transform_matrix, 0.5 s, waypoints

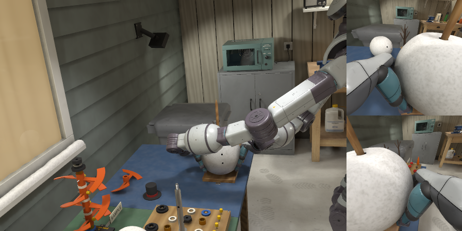R 555 280 43, 53 17 -83, 27 -96 -2, 101, tips 14 -2 153, 25 120 154, 6 117 154. L 708 341 46, -51 -22 -83, -42 91 2, 106, tips 14 7 151, 25 -122 153, 6 -117 155. Base. Camera -28 1929 914, 47 -83 -32, -88 -46 -10
right matrix: 0.803 0.268 0.533 0.555 0.211 -0.963 0.168 0.280 0.558 -0.022 -0.829 0.043; gripper: 0.101; thumb: 0.014 -0.002 0.153; index: 0.025 0.120 0.154; middle: 0.006 0.117 0.154
left matrix: -0.751 -0.420 -0.509 0.708 -0.359 0.908 -0.218 0.341 0.553 0.019 -0.833 0.046; gripper: 0.106; thumb: 0.014 0.007 0.151; index: 0.025 -0.122 0.153; middle: 0.006 -0.117 0.155
base: 0.000 0.000 0.000

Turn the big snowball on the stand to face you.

right matrix: 0.770 0.403 0.494 0.564 0.326 -0.915 0.237 0.272 0.548 -0.021 -0.836 0.048; gripper: 0.097; thumb: 0.021 -0.001 0.154; index: 0.030 0.117 0.155
left matrix: -0.715 -0.520 -0.467 0.698 -0.445 0.854 -0.271 0.345 0.539 0.014 -0.842 0.046; gripper: 0.091; thumb: 0.022 0.001 0.153; index: 0.030 -0.117 0.154
